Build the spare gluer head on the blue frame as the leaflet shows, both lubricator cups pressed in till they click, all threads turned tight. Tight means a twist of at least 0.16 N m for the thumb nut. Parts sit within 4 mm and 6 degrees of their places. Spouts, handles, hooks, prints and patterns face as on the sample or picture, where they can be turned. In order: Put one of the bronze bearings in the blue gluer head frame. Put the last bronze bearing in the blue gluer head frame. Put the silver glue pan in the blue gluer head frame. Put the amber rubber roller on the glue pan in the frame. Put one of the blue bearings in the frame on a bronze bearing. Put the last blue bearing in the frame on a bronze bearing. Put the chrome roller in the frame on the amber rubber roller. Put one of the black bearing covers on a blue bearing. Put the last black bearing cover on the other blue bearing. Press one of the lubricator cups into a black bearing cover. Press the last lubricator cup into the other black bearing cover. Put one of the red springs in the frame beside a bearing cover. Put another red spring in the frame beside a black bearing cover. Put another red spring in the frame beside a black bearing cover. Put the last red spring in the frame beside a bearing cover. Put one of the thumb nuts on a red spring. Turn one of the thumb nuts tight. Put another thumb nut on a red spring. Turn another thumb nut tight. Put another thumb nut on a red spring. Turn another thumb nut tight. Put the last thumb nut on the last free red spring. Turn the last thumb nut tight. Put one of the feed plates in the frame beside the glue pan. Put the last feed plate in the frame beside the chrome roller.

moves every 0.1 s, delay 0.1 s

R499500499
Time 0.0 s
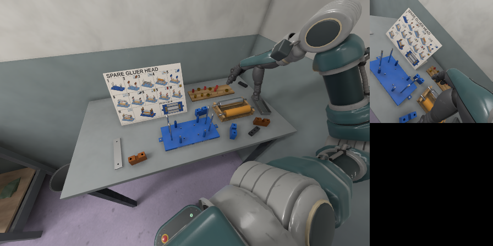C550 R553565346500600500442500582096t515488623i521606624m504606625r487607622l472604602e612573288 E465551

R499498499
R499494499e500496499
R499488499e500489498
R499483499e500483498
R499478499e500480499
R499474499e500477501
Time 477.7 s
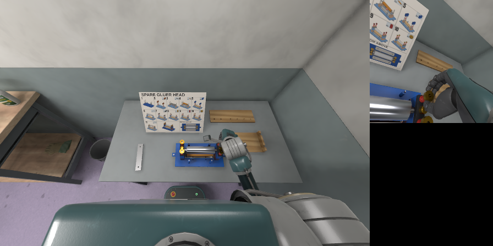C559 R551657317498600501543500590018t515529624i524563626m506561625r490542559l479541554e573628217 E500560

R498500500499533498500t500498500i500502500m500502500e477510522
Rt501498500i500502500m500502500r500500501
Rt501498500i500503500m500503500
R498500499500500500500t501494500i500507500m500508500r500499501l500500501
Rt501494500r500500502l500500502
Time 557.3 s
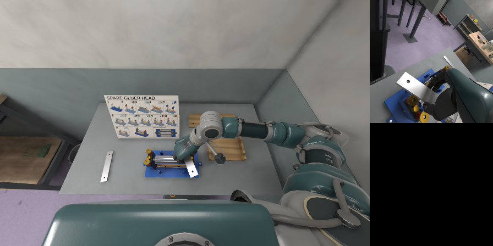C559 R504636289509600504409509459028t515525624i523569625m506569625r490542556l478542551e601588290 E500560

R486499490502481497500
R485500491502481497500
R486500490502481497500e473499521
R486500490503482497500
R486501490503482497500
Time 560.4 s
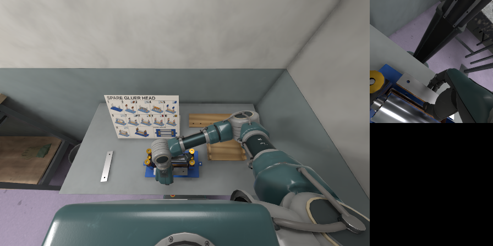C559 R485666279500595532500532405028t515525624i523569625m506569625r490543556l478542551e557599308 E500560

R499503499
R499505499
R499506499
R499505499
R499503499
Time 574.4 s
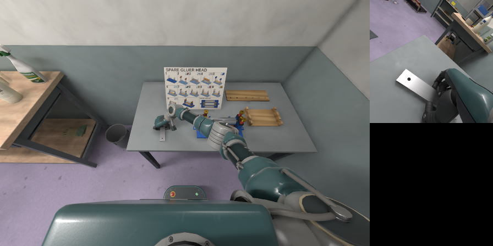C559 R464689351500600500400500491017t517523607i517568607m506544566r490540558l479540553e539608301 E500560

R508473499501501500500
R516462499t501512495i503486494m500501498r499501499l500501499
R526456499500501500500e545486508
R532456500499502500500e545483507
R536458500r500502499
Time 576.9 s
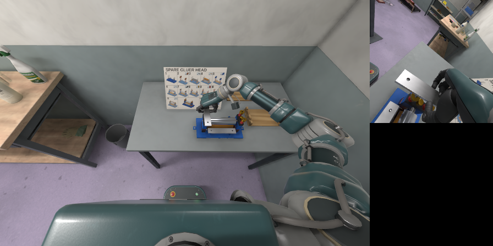C559 R531641352500600500400500500018t517524607i518568608m506545563r490543556l478541551e602586289 E500560

hold
R499499499
hold
hold
R499501500
R500504501
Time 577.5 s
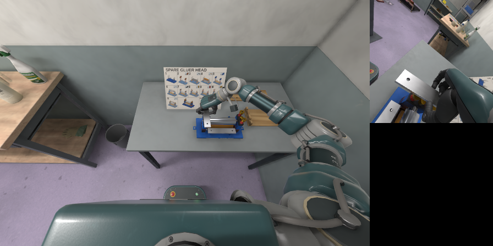C559 R531644352500600500400500500018t517524607i518568608m506545563r490543556l478541551e602586289 E500560

R501507501500501500500
R501509502
R501508501501501500500
R500506500
R500504499
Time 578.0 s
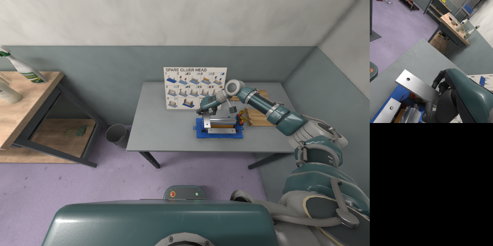C559 R532648353499600501400499502018t517524607i518568608m506545563r490543556l478541551e601588289 E500560

R499503499t501509497i501489496
Rt500503499i500496499
Rt500499500i500501500
Rt500498500
Rt499497500i500502500
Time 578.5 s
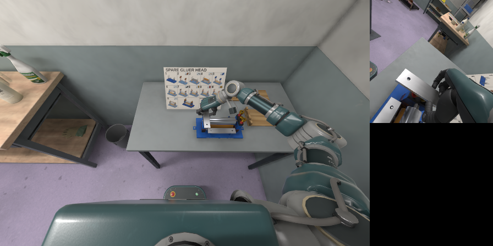C559 R532649354499600501400499502019t517523607i518569608m506545563r490543556l478541551e601589289 E500560

Ri500502500
Rt499495500i499507500m500500502r500499501l500499501
Rt500497500i499506500m500499506r500499502l500499504
Ri499503500m500498507r500498506l500499503
Rm500499507r500499504l501499505
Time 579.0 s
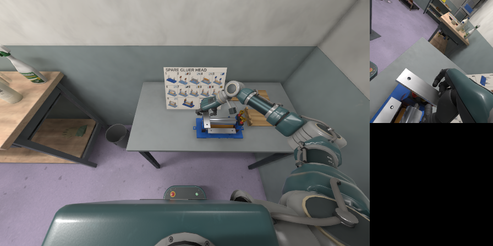C559 R532649354499600501400499502027t516518607i517576608m506544567r490542558l478540554e601589289 E500560

Ri499500500m500500505l501499504
Rr500498503l501499504
Rm500501502r500498503l500500502
Rr500499503l500500502
hold
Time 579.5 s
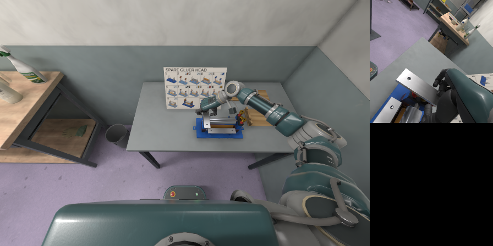C559 R532649354499600501400499502027t517518607i516576608m506544574r490539564l478539559e601589289 E500560

Rr500501501
Rr500501501
Rr500501501
R500499500
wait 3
R499494498
R499489496499499500500
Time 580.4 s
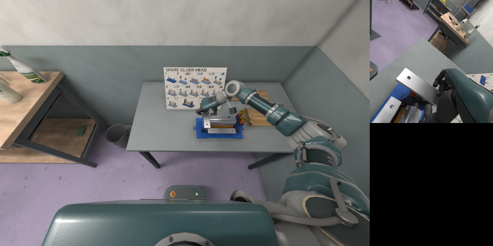C559 R533649354499600501400499502027t517518607i516576608m506544574r490540566l478539560e601589289 E500560

R500486496
R500487497500499499500
R499492498
R499497498
hold
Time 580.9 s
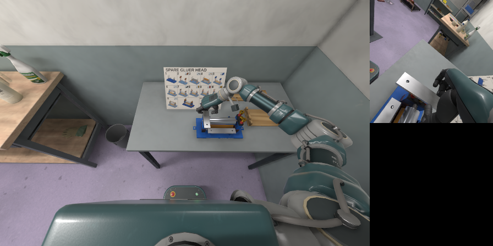C559 R533644353500600500400500500027t517518607i516576608m506544574r490540566l478539560e602586289 E500560

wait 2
Rt500498503i500503505m500500504
Rt501491513i501513514m499505523
Rt501481516i502523515m498523541
Rt499475511i504523508m499554542
Rt499481504i506511503m500554525
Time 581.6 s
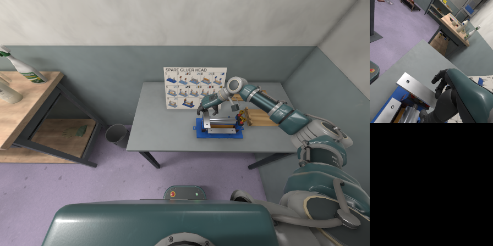C559 R533644353500600500400500500059t517503622i517597624m504558610r490540566l478539560e602586289 E500560

Rt498490499i505505500m502534506
Ri503502500m502515500
hold
hold
Rt500499500
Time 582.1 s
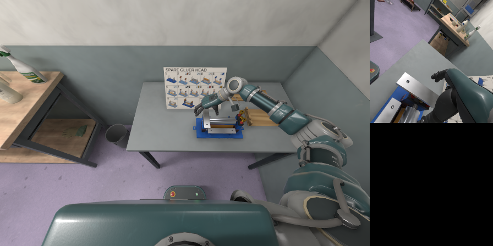C559 R533644353500600500400500500096t515489623i523606624m506606625r490540566l478539560e602586289 E500560

R498499499t500509502i500495502m500495500
R498498499500501500500t500515502i500490501m500489500
R498498499t500515501i500488501m500488500
R498501499t500510500i500490500m500488500
R498503499t500509500i501490500m500488500
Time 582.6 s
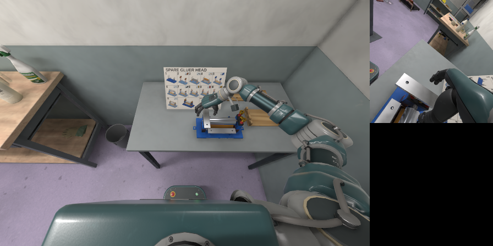C559 R533643353500600500400500501076t515504625i523594626m506595625r490540566l478539560e602586289 E500560

R498504499499500500500t500512500i500490500m500488500
R499503499t500511500i500490500m500488500
Rt500502500i500490500m500495500
Rt500502500i500496500m500495500
Rt500502500i500495500m500495500
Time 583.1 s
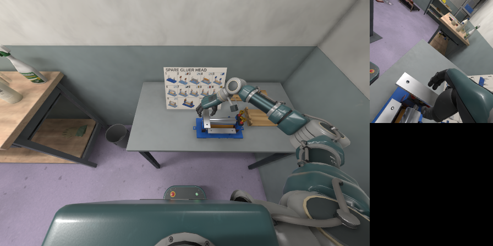C559 R532645353500600499400500501048t515515625i524578626m506579626r490540566l478539560e601587289 E500560

Ri500494500m500495500
R499500499t500505500i500494500m500495500
Rt500505500i500493500m500495500
Rt500505500i500493500m500495500
Rt500506500i500496500m500494500
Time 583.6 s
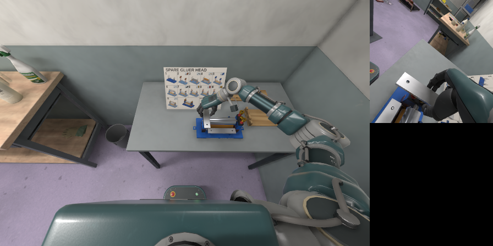C559 R532645353500600499400500501034t515521625i524570626m506571626r490540566l478539560e601587289 E500560

Rt500501499i500500499m500494499
Rt500506499i500494499m500497499
Rt501519495i499488497m500493497r500500498l501500498
Rt502530491i498484496m499488495r500500497
Rt503534488i497483494m499486494r500500497l501500497
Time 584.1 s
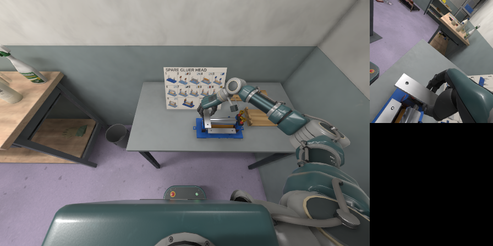C559 R532645353500600499400500501029t514523624i524566626m506567625r490540564l479539558e601587289 E500560

Rr500500497
Rt505533489r500500497l501500497
Rr500500497
hold
Rr500501497l500500498
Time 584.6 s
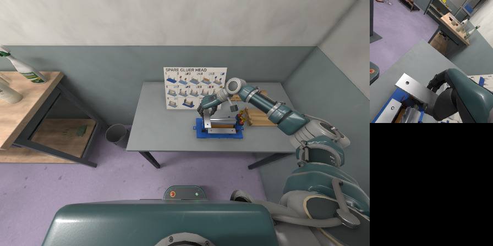C559 R532645353500600499400500501028t515523625i523566626m506567625r490540560l479539555e601587289 E500560

R499495499501501500500
R499490499501502500500
R500486500500506499500r499501498l500501498
R501484501499511497500
R504485502499516496500
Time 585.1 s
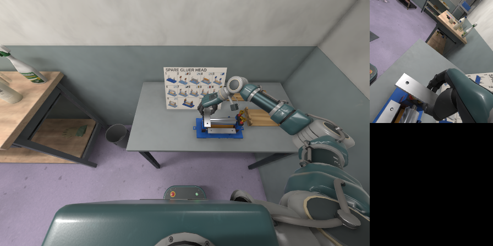C559 R533641353502600499401502510028t515523625i523566626m506567625r490541557l479540552e603585288 E500560

R507487504500518496500r500502499l500501499
R509490505500519496500e509489496
R511493506499519496500
R511495507498519496500
R511497508498519497500
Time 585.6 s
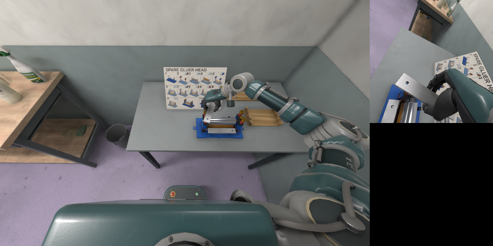C559 R538636356507600496408508539028t515523625i523566626m506567625r490543556l478541551e607581287 E500560

R511498508498519497500
R512499507498519496500
R513499507498518496500
R513499507498518497500
R513500508497519497500
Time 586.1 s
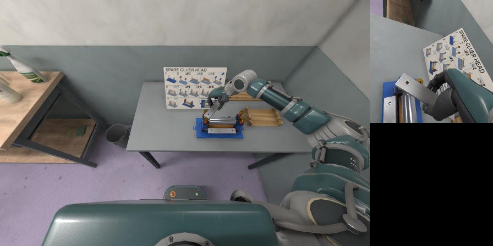C559 R545636360511599489427515567028t515523625i523566626m506567625r490543556l478541551e608579286 E500560

R512501508497519497500
R511502508497519497500
R512502507497519497500
R512502507496519498500
R512503507496518498500
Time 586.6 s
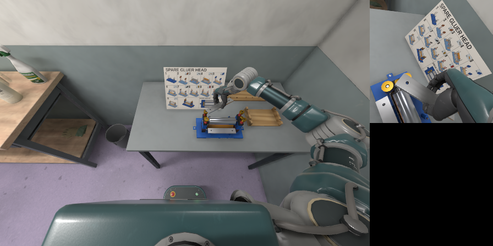C559 R552637364510597480455523586028t515523625i523566626m506567625r490543556l478541551e607579287 E500560

R512505507497518498500e496499506
R511506507497519499500e496499506
R510507506496519499500
R508510505496518499500
R506515503497515499500
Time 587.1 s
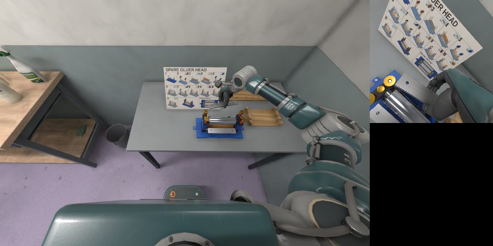C559 R558640368503595470487530594028t515523625i523566626m506567625r490543556l478541551e605579290 E500560

R503521501498512499500
R501527499499507500500
R499532499
R500533499t503533488l500501500
R498533499
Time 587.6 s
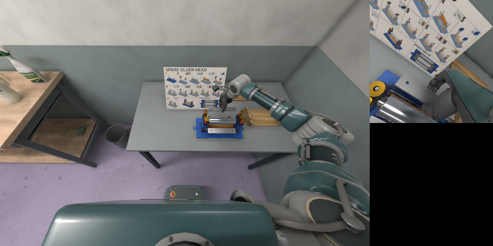C559 R559656369499594467501533594028t515523625i523566626m506567625r490543556l478541551e601586291 E500560

R499527499
R499520498
R499509499
hold
hold
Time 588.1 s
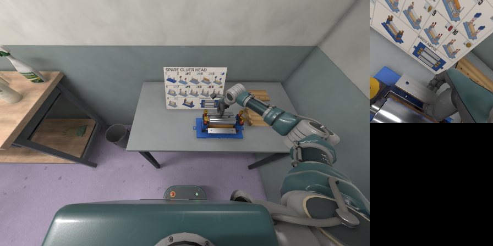C559 R559665369499594467500533594028t515524624i523567626m506567625r490543556l478542551e598590291 E500560

hold
R499499499
hold
R499500497
R499500495500501499500
R500501494
R500501494500501500500
R499501496
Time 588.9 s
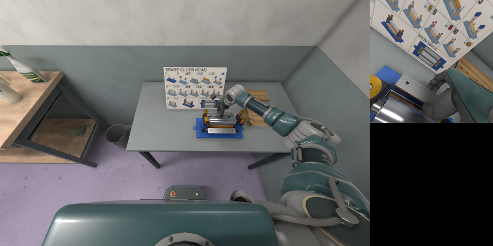C559 R559665368499595468501532595028t515524624i523567626m506567625r490543556l478542551e599590290 E500560

R499501498500501500500
R499503499
R499505499
R498505499
R499504499
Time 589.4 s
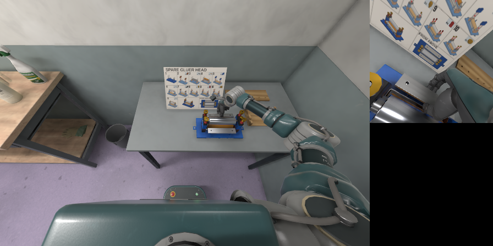C559 R559667367499595467502533594028t515524624i523567626m506567625r490543556l478542551e599591290 E500560

R499503499
hold
hold
R499500499502500500500
R499500498503500500500e504498497
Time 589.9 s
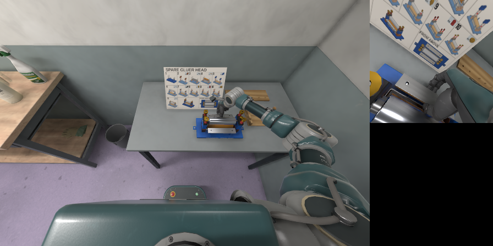C559 R559668367499595467502533594028t514523624i523566625m506567625r490543556l478542551e598591290 E500560

R499501498504500500500e504498497
R499501498504500500500
hold
R499501499t503525492i499487496m500490496
Rt501509498i500496499m500496499
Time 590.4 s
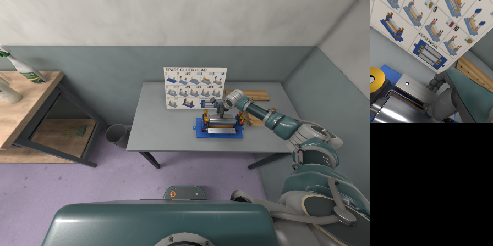C559 R559669367498596472502528596028t514523624i523566625m506567625r490543556l478542551e600591288 E500560

Rt500499500i500501500m500501500
Ri499502500m500502500
Rt500499500i499502500m500502500
Rt500499500i500503500m500503500
Rt501496499i500505500m500505500r500499501l500499501
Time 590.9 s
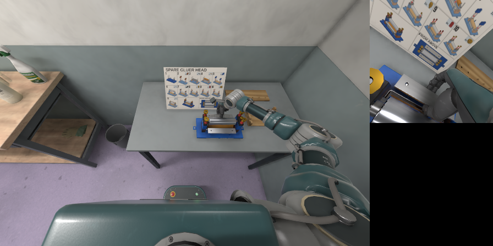C559 R559669367498596472502528596033t514520625i523568625m506568625r490543556l478542551e600591288 E500560

Rt501498499i501504500m500503500r500499502l500500503
Rm500502500r500498506l500499504
Rt501499500r500499504l501498506
Rt502500500r500499506
Rr500499505l501500502
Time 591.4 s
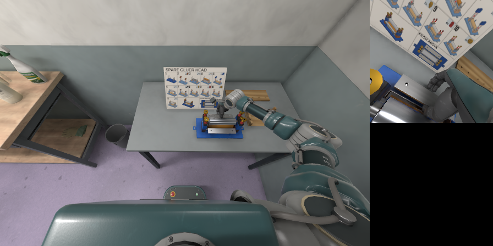C559 R559669367498596472502528596038t514520624i524572625m506573625r490541561l478540556e600591288 E500560

Rt502500500r500499503l500500502
Rr500500502l500500501
hold
R499500498l501499501
R499499499
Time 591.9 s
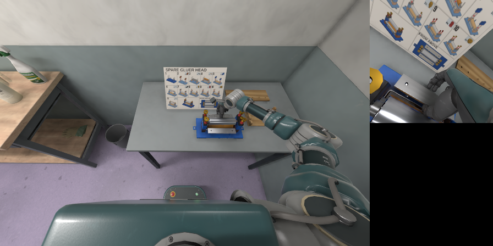C559 R559669367498596472502528596037t515520625i524573625m506573625r490540566l478539559e600591288 E500560

R499496500500500499500
R499491504499500499500t501500499
R498487507499500500500
R498486508499500500500t500502499
R499490505499500500500t499501500
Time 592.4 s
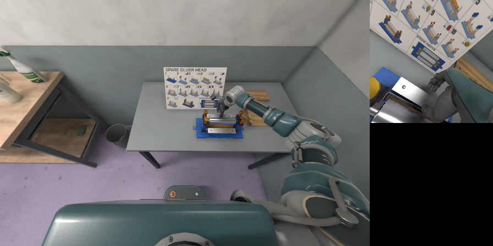C559 R559665369499595470503530595038t516520624i524573625m506573625r490540566l479539560e599590290 E500560

R500493502
hold
hold
R499500499
hold
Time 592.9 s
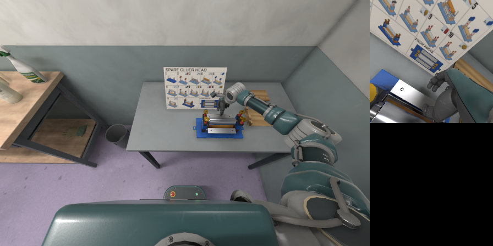C559 R559663371499595470503530595037t515521624i524573625m506573625r490540566l479539560e599589291 E500560

hold
R499494499
R499487497
R499476493
R499468487t500496500i500504500m500504500
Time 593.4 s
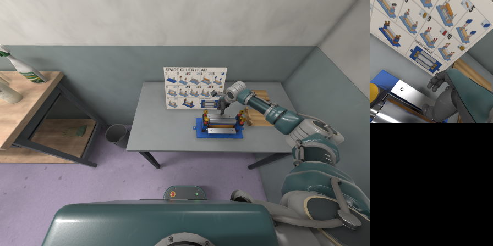C559 R559659369499595470503530595037t515521624i524573625m506573625r490540566l479539560e601587290 E500560

R499463481t500491500i500509500m500509500
R499463475t500486500i500514500m500514500
R499465471t500484500i500516500m500516500
R499467471t500487500i500512500m500512500e518483485
R499475477e514484489
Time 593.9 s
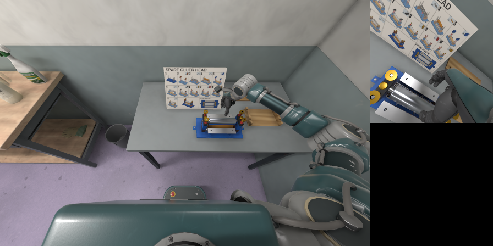C559 R559642359499595470503530595071t515504624i524590626m506590625r490540566l479539560e608581284 E500560

R499483484e509490492
R498491491i500501500
hold
hold
hold
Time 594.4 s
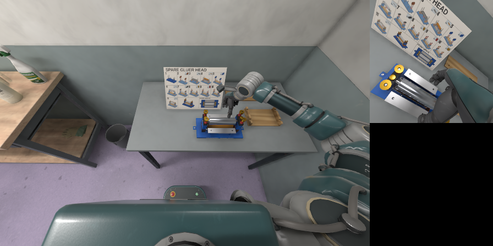C559 R559636353499595470503530595080t515499624i524594626m506594625r490540566l479539560e613576281 E500560

hold
hold
hold
hold
hold
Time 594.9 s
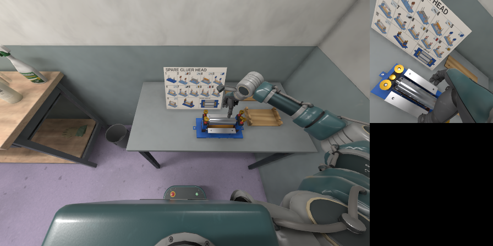C559 R559636353499595469503531595080t515499624i524594626m506594625r490540566l479539560e613576281 E500560

hold
hold
hold
hold
hold
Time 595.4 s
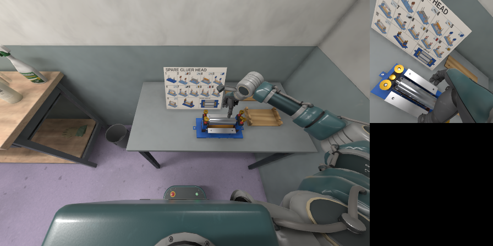C559 R559636353499595469503531595080t515499624i524594626m506594625r490540566l479539560e613576281 E500560

done
